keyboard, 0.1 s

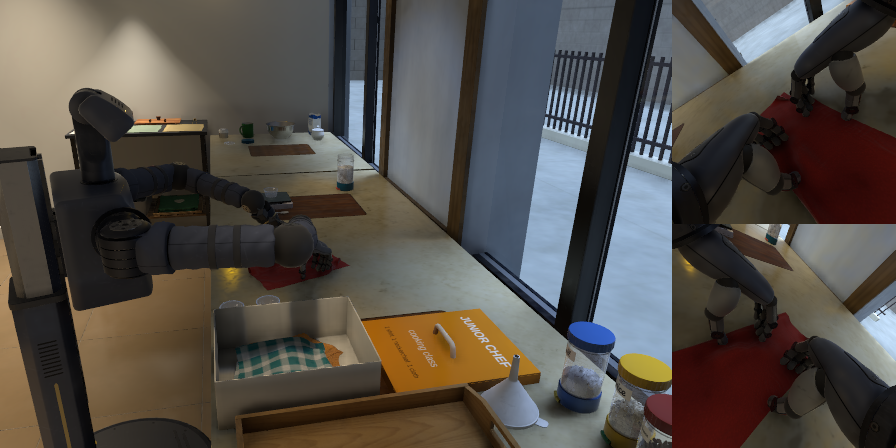R -71 688 1417, -12 98 13, 52 -5 86, 51, tips 15 14 124, 21 80 125, 4 80 126, -13 81 121, -28 83 110. L -129 690 1497, 9 98 -16, -97 5 -23, 52, tips 15 -13 124, 21 -80 126, 4 -80 126, -13 -80 122, -28 -83 109. Base. Camera 707, 1 35 94, 100 -1 0

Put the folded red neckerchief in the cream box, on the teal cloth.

R> f1 x1 thumb 0 2 0 index 0 -2 0 middle 0 -3 0 ring 0 -2 0 little 0 -1 0 L> x1 thumb 0 -3 0 index 0 2 0 middle 0 2 0 ring 0 2 0 little 0 2 0
